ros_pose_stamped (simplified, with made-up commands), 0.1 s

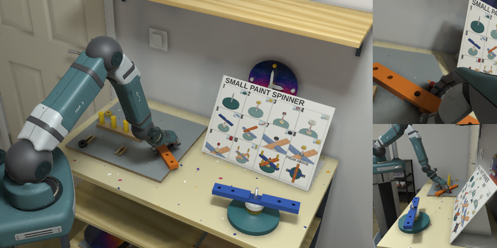R 491 379 33, -8 37 -93, 98 20 -1, 43, tips 15 18 124, 21 75 125, 4 76 125. Camera 171 -995 1135, 23 78 -57, 96 -27 2
pose: {position: {x: 0.4906, y: 0.3785, z: 0.0325}, orientation: {x: -0.621, y: -0.760, z: -0.118, w: 0.149}}
gripper: {position: 0.0429}
thumb: {thumb_x: 0.0151, thumb_y: 0.0178, thumb_z: 0.1244}
index: {index_x: 0.0212, index_y: 0.0753, index_z: 0.1253}
middle: {middle_x: 0.0040, middle_y: 0.0760, middle_z: 0.1251}

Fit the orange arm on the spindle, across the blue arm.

pose: {position: {x: 0.4907, y: 0.3785, z: 0.0326}, orientation: {x: -0.621, y: -0.760, z: -0.118, w: 0.149}}
gripper: {position: 0.0331}
thumb: {thumb_x: 0.0151, thumb_y: 0.0228, thumb_z: 0.1244}
index: {index_x: 0.0212, index_y: 0.0703, index_z: 0.1253}
middle: {middle_x: 0.0040, middle_y: 0.0710, middle_z: 0.1251}
